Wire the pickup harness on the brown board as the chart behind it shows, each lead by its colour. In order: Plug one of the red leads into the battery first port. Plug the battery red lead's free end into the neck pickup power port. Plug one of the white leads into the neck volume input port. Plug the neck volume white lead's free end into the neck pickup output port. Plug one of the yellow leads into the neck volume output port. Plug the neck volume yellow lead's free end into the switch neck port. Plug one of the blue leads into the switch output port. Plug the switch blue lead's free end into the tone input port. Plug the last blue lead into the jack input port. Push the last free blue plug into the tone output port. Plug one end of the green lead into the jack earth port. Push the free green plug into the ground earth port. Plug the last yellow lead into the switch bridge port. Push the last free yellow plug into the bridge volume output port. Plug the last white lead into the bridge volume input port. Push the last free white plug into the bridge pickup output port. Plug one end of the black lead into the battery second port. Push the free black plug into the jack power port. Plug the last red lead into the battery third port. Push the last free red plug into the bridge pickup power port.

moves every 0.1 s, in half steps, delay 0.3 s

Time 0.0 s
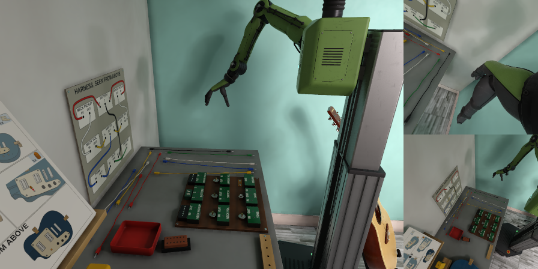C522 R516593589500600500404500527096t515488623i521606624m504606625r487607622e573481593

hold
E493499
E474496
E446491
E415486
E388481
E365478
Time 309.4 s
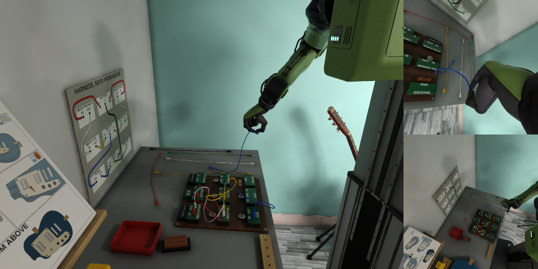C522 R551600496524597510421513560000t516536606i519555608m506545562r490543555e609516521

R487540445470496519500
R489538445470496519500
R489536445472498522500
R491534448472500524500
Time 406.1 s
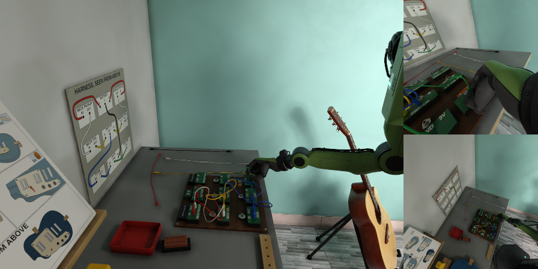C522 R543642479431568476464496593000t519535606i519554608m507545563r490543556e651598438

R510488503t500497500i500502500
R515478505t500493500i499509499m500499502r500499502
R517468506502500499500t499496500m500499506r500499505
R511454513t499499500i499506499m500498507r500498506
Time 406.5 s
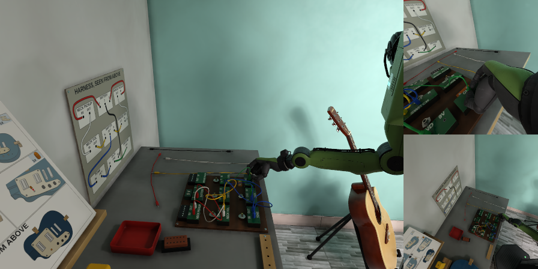C522 R545642479431568476464496593002t519533606i519557609m507545563r490543556e652598438

R502444521502500499500t499501500i499501500m500500506r500498506
R493434531504502499500m500500505r500499505
R487424539504502500500
R487422544506502500500r500500502
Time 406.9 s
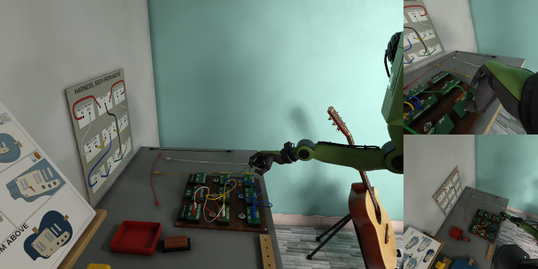C522 R547633482431569477464495593010t518529606i518565608m507543570r490541561e656597439

R488430541506502500500m500500501
R493458526504502500500
R497486510
hold
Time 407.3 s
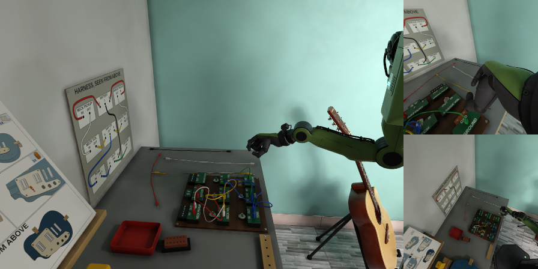C522 R545617491431570481466491594009t518529606i518565608m507543573r490540566e655597447

hold
R500500500
R500490500e500490500
R500474500e500472500
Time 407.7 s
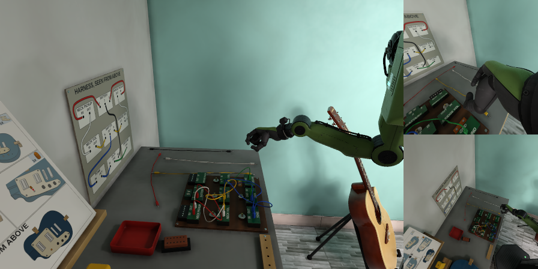C522 R544614493431570482466490594009t518529606i518565608m507543574r490540566e654597450

R500460500e500460500
R500452500e498458501
R500452500e498460501
R500460500e500460500
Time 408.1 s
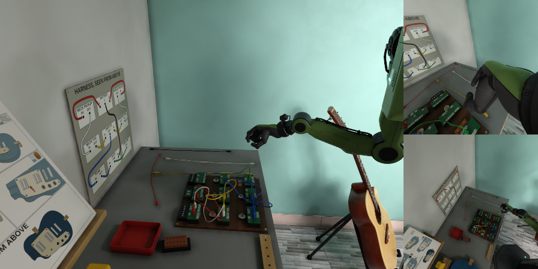C522 R544609493431570482466490594009t518529606i518565608m507543574r490540566e654595450

R500476500e501464497
hold
hold
hold
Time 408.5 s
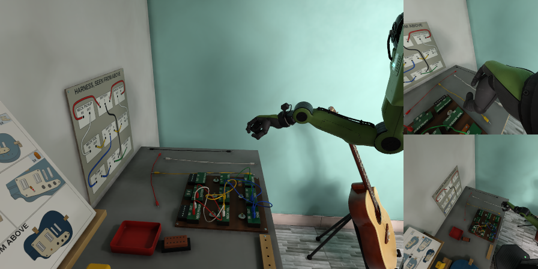C522 R544600493431570482466490594009t518529606i518565608m507543574r490540566e653585451

R500498500
hold
B501500502
B504500510
B510500523
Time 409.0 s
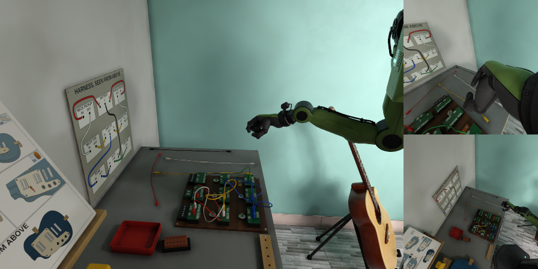C522 R544600493431570482466490594009t518529606i518565608m507543574r490540566e654583450

R496500500 B516501536
B521501548
R493502498 B526501557
B529502564
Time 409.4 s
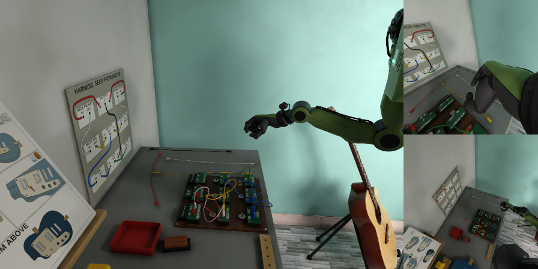C522 R538599489431570479462490592009t518529606i518565608m507543574r490540566e646583453

B531502570
B533502573
B533502573
R498500498 B532502571
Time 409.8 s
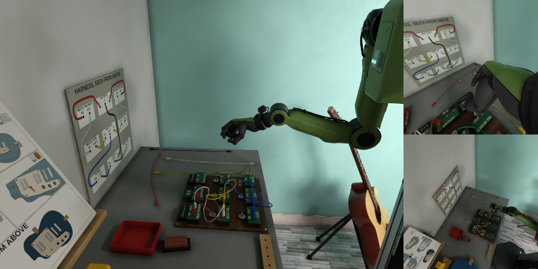C522 R511600472437570467445490583009t518529606i518565608m507543574r490540566e624583456

B530502567
B527502560
B523501551
R504498501 B518501539
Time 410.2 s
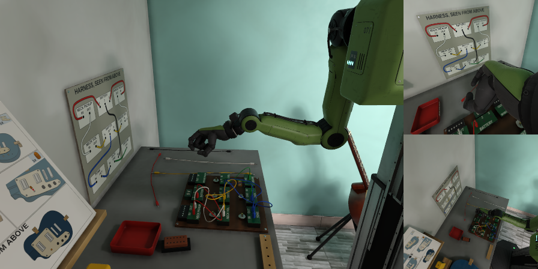C522 R486600449444570455430490571009t518529606i518565608m507543574r490540566e603583456

B512501528
B507500515
R503498503
hold
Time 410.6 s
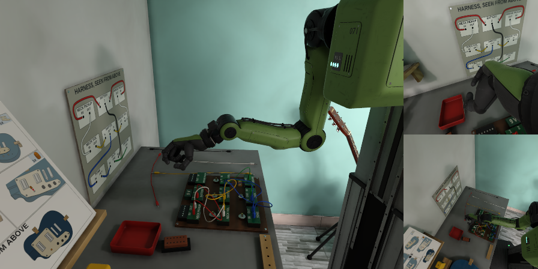C522 R470600427452570447420490559009t518529606i518565608m507543574r490540566e585583452

hold
hold
hold
R498518518504502491500
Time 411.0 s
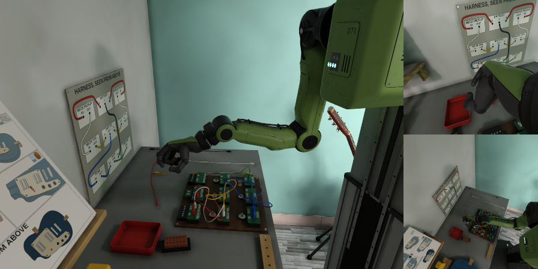C522 R468599424454570446418490557009t518529606i518565608m507543574r490540566e582583452

R495538536511504480500
R494548550513508474500
R494552558513510470500
R497554561514512468500
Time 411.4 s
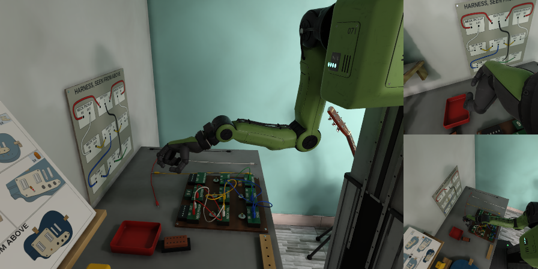C522 R468601425455572447419492557009t518529606i518565608m507543574r490540566e581583453

R499550562514512468500
R503546565513514470500
R505542565512514470500
R507540564512516470500
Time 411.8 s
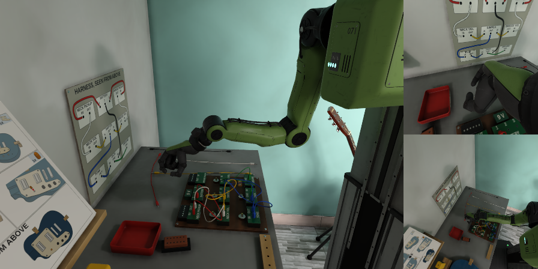C522 R467613437469585457422503563009t518529606i518565608m507543574r490540566e574582459

R509538564512518470500
R511534563510518469500
R514530561509518471500
R518526562509520471500
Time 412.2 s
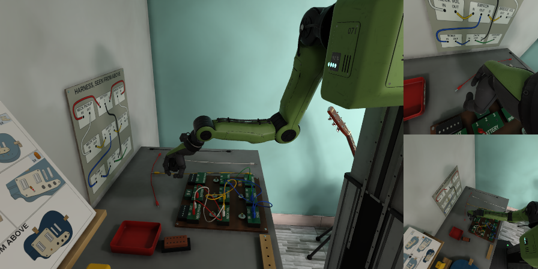C522 R469624451486594468432514572009t518529606i518565608m507543574r490540566e567580463

R520522561509520471500
R523520557509520473500
R523518555509522473500
R526514554507522473500
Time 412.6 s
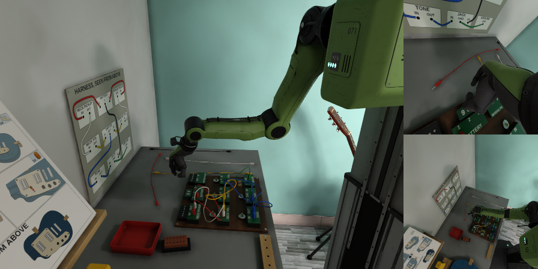C522 R473631465503597475447523582009t518529606i518565608m507543574r490540566e559577466

R528512552507522473500
R533510551507522473500
R534506547507522473500
R537504544507522473500
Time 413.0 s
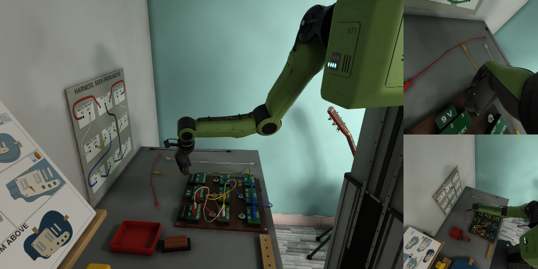C522 R479635477519596479466527590009t518529606i518565608m507543574r490540566e552574468

R539504543505524472500
R541502541505522472500
R544500538505522472500
R547498536505522472500
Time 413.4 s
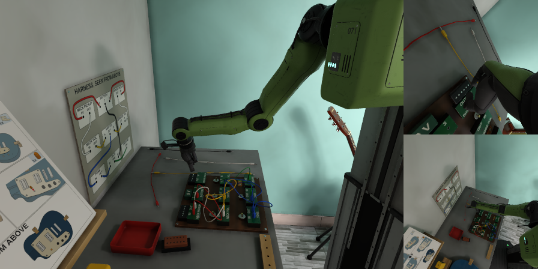C522 R488637488537590478491527596009t518529606i518565608m507543574r490540566e544570471

R550496533504522474500
R551496529504522474500
R553494527503522472500
R555488526503522472500
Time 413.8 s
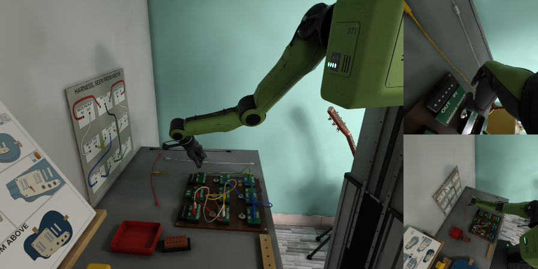C522 R497637495550583473511524596009t518529606i518565608m507543574r490540566e540567472

R556488524503522472500
R557486520502524474500
R557482518502524474500
R558480514500522473500
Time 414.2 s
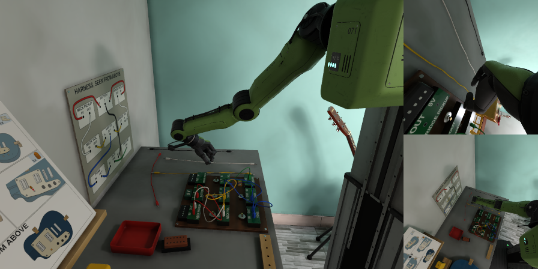C522 R510635502561571464534517592009t518529606i518565608m507543574r490540566e534561475

R555478509502520476500
R546480507503518480500
R536484505502514484500
R520490501
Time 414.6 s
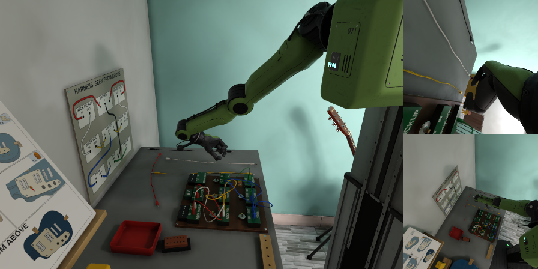C522 R522631505567559455551508586009t518529606i518565608m507543574r490540566e530557477

R506496499499502496500
hold
R500500500500500500500
R502502500t500499500i500501500
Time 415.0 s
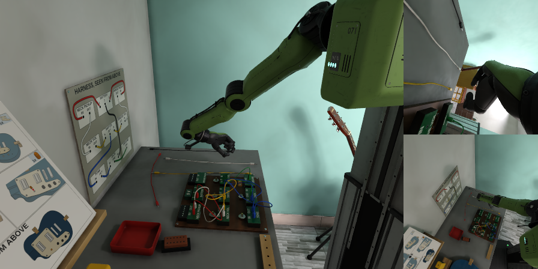C522 R529628506568552449560501580009t518529606i518565608m507543574r490540566e529555478

R514514495504496499500
R528528488507494498500t499499500
R538538487507494498500
R541540485507494498500
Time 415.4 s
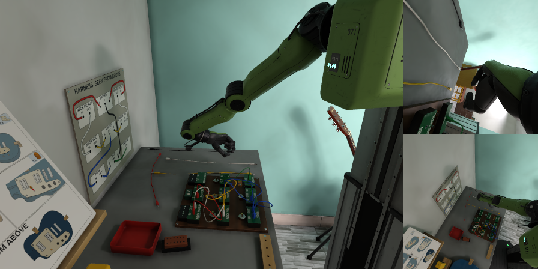C522 R529628506568552448560500580010t518529606i518565608m507543574r490540566e529556478

R541540485507494496500
R540538487507494498500
R540534487507494498500
R538532487505494497500
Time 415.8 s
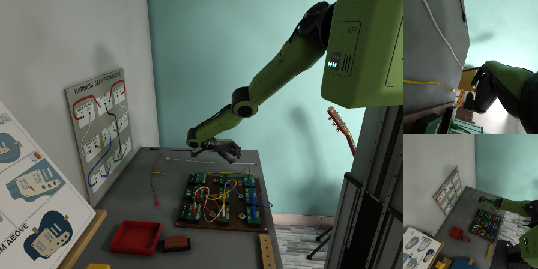C522 R537635504572552454556495582011t517528606i518566608m507543574r490540566e536562476

R531530489504496501500
R522530493505498503500
R512526495504500507500
R505522497504500507500
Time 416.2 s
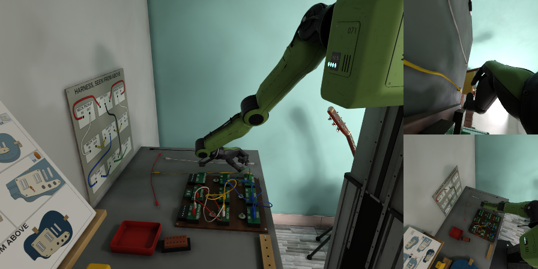C522 R546643501575553460552490585011t517528606i518566608m507543574r490540566e545569474

R500516500502500507500t501500500
R503514497501500506500
R505510495t507499501
R507508496
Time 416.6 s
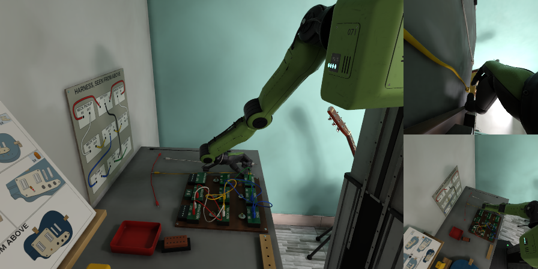C522 R549649500573557462552489585010t514529606i518566608m507543574r490540566e546570473

Rt510498502
R507504496505498497500
Rt512497501
Rt514497501
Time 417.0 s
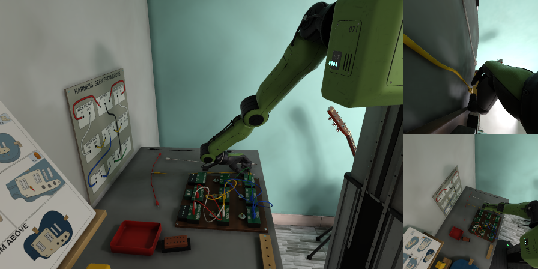C522 R548650500571559461553492584009t510530605i518566608m507543574r490540566e542567472

Rt515497501
Rt516497501
R506500491t507500501i500496500
R506502493505498497500t503502502i501495500
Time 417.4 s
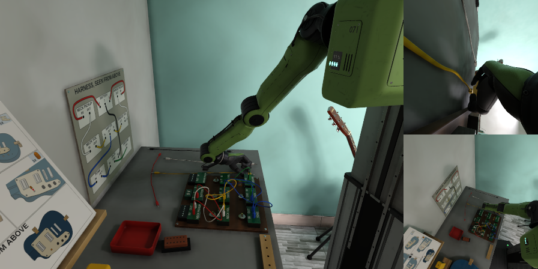C522 R548650501570560462553492585008t511531605i518566608m507543574r490540566e543568472

R506502493t502502502i501495500
R507500496502498499500t502501502i501495500
Ri500495500
Rt501501501i500495500
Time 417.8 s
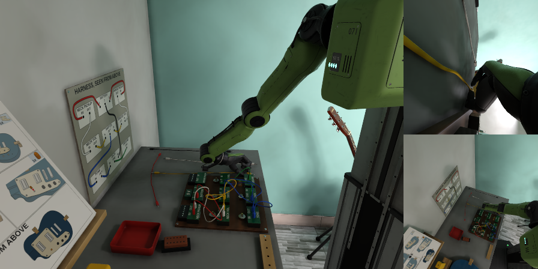C522 R548651501571560463553490584004t516533605i518562608m507543574r490540566e544569472

R507502496t501502501i500494500
Rt501498500i500499499
Rt502500499i501498498m500500499r500500499
Rt502503498i501496497m500500497r500500497
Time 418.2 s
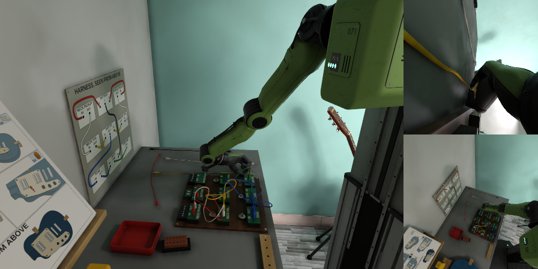C522 R548650501571560464552489585000t516535606i518558608m507543574r490540566e546570472

hold
R502502499i501495498m500500497r500500497
Rt502504499m500500497r500500497
R502498499499500498500m500500497
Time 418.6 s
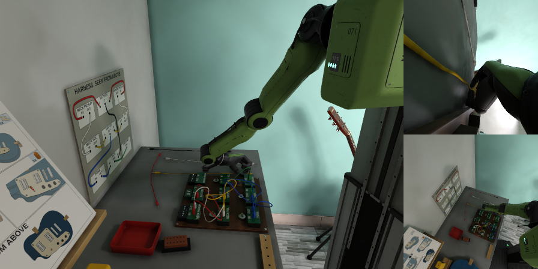C522 R549650500571560464552489585000t517535605i519557607m507543573r490540565e547570472

R502492499497500497500m500500497r500500497
R502484500496500493500
R500476500496500493500t500502500i500497499m500500497r500501497
R500468500495502488500t500501500i500498500m500501498r500501499
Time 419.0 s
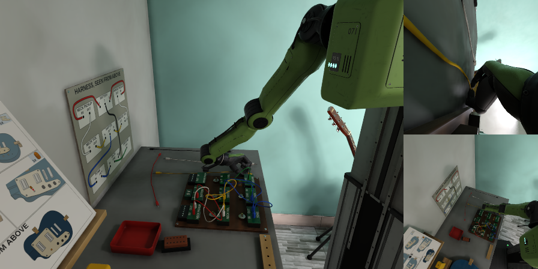C522 R549650500572560464552489585000t517536605i519556607m507543569r490540561e547570472

R500466500493504488500m500501499r500502500
R500478500496502493500t500502499i500498499m500501501r500501501
R500492500499500498500m500500502r500500502
hold
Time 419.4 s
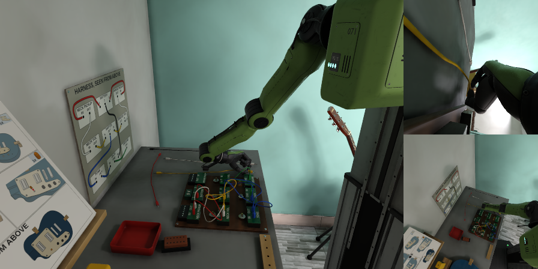C522 R549645500575554462552488585000t518536606i519556608m507544565r490541558e547570473

hold
hold
hold
hold
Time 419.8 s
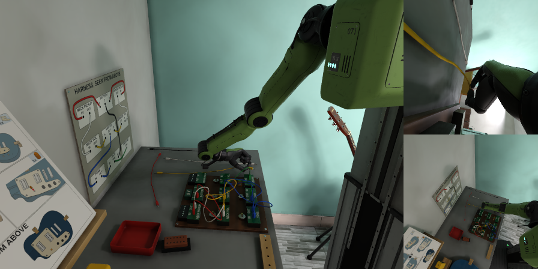C522 R549642500577550460552488585000t517536606i519556608m507544567r490541560e547570474

R492504506495492505500t500505498i501495498m500500501
R485506513487484511500t500508497i501492496m499500500r500500499
R482506516484478515500t501510496i502490495m500500498r500501498
R482504516484474515500t501510495i502490494m500500497
R483500512483472512500r500501498
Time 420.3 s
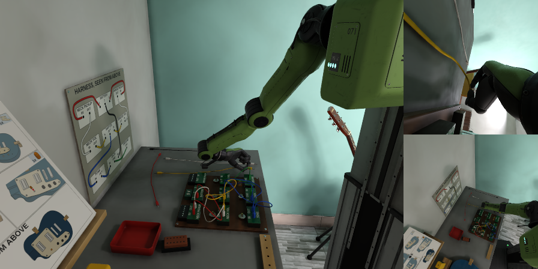C522 R548643501577551462548493587000t517536606i519556608m507544567r490541560e548570474

R484498506483470512500m500501498r500501498
R485496501483470510500
R488492497484470508500
R489486495485470509500
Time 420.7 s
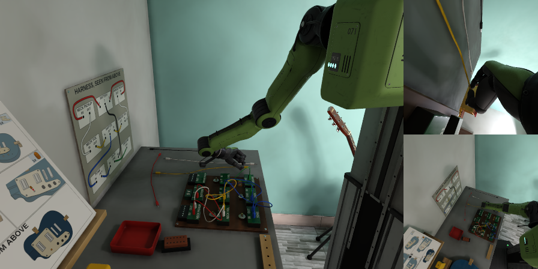C522 R544644505579554471530508595000t517536606i518556609m507544564r490543557e555572477

R490482491487468509500
R490478489487468511500
R491474485489470512500
R492470484491470512500
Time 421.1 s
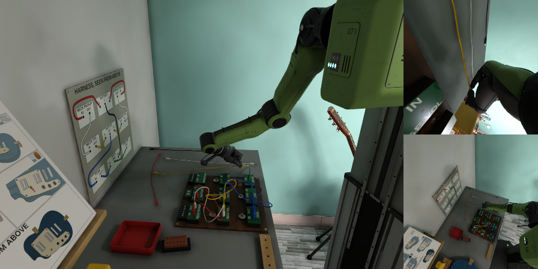C522 R541641504580558485502523597000t517536606i518556609m507545563r490543556e567573481

R494468482492470515500t501511494i502488493m500500499
R494464482494470515500i502489493r500500499
R496464483496470517500t501512493i501488492
R496466483495470519500t502514492i497488491
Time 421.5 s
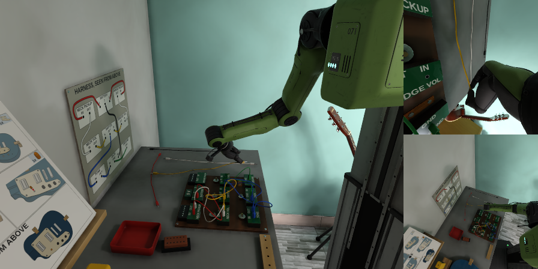C522 R539635502577564498479528594000t517536606i519556609m507545563r490543556e575572484

R494468482495470519500t503513493i498488492
R492472482493472519500
R491474477493472519500t505511495i502489493
R490476475491472520500t504508497i501491495
